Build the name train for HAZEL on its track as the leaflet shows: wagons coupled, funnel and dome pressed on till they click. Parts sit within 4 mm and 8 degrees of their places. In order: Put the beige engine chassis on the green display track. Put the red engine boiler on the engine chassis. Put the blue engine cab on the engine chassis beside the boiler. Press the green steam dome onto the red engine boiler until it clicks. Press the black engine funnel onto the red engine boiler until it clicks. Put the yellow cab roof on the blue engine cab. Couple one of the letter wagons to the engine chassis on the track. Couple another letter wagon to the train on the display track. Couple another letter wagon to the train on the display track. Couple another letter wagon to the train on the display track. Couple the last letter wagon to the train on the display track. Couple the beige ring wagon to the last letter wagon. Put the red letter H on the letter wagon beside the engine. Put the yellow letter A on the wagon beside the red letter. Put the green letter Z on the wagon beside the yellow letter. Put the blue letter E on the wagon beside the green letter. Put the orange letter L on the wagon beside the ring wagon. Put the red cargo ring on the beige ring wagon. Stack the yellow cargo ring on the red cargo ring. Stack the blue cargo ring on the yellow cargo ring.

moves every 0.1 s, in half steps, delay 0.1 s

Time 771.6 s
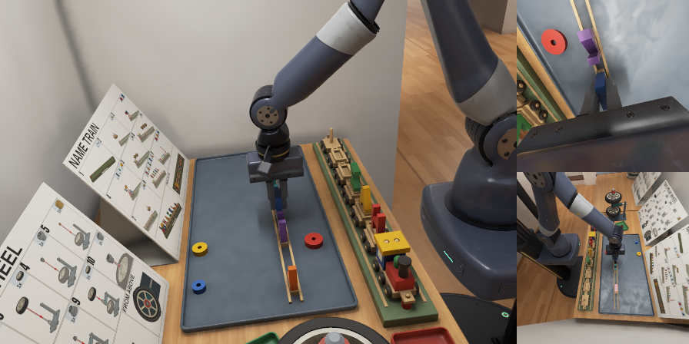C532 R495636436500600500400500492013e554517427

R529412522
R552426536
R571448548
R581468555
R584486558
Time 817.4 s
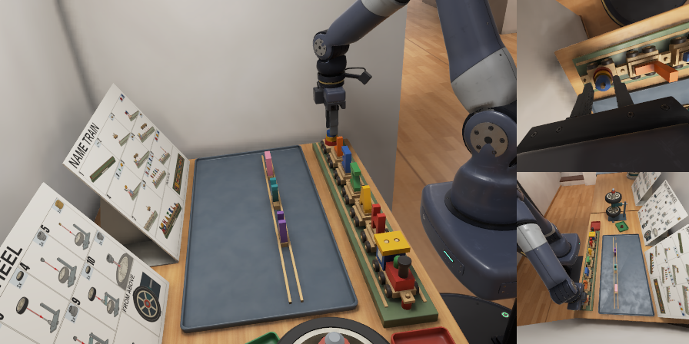C532 R534630506500600500507500400040e573516455

R521404499
R528404501
R530418502
R524442502
R517466500
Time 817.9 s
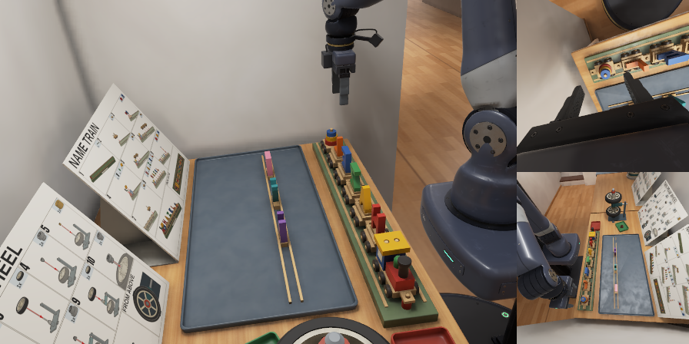C532 R541607506499600500507500400070e584509444

R507486499
hold
R500498500
hold
R500500500
hold
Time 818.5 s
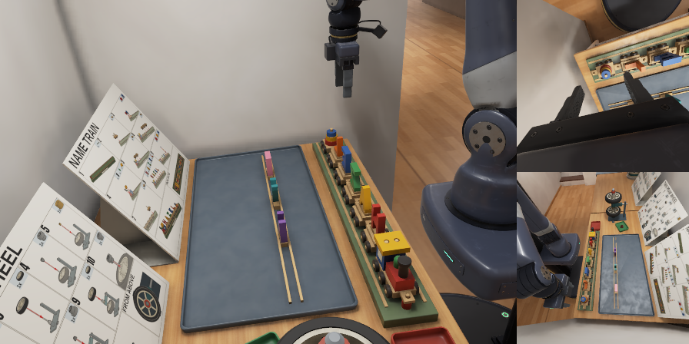C532 R542606506499600500507500400070e584509443

hold
hold
hold
hold
hold
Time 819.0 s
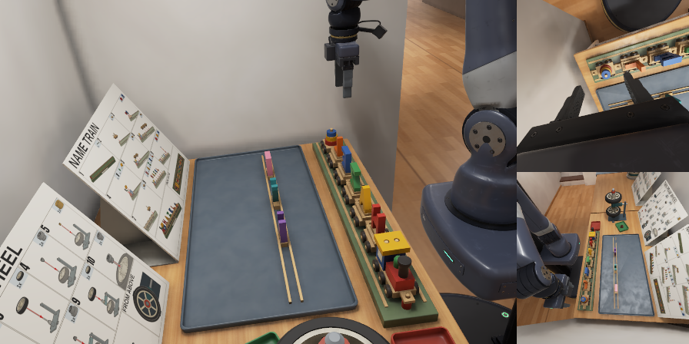C532 R542606506499600500507500400070e584509443

hold
hold
hold
hold
hold
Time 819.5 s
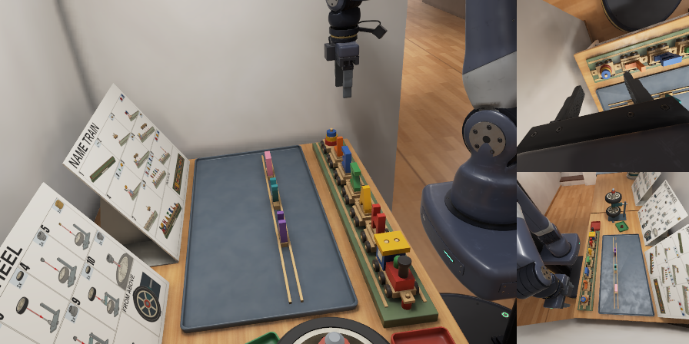C532 R542606506499600500507500400070e584509443

done
